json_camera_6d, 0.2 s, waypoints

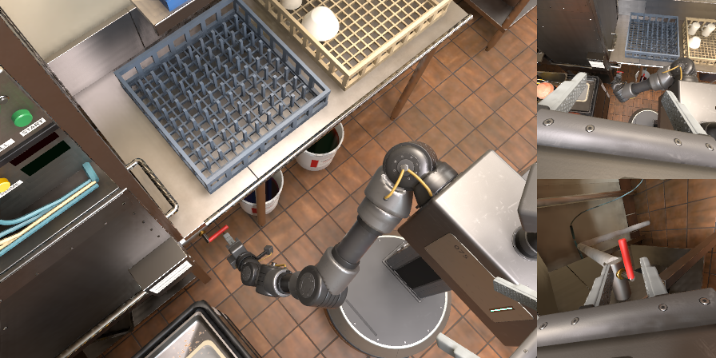R -130 213 1597, -44 -39 81, 41 71 57, 40. L 272 178 614, -55 -27 79, 78 -52 36, 110. Camera 2305, 0 -33 -95
{"right": {"position": [-0.130, 0.213, 1.597], "rotation": [0.796, -0.584, 0.158, 0.411, 0.714, 0.567], "gripper": 0.040}, "left": {"position": [0.272, 0.178, 0.614], "rotation": [-0.315, -0.812, -0.492, 0.776, -0.519, 0.359], "gripper": 0.110}}

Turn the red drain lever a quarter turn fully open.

{"right": {"position": [-0.134, 0.206, 1.610], "rotation": [0.779, -0.598, 0.190, 0.395, 0.703, 0.592], "gripper": 0.040}, "left": {"position": [0.273, 0.178, 0.614], "rotation": [-0.315, -0.812, -0.492, 0.776, -0.519, 0.359], "gripper": 0.110}}
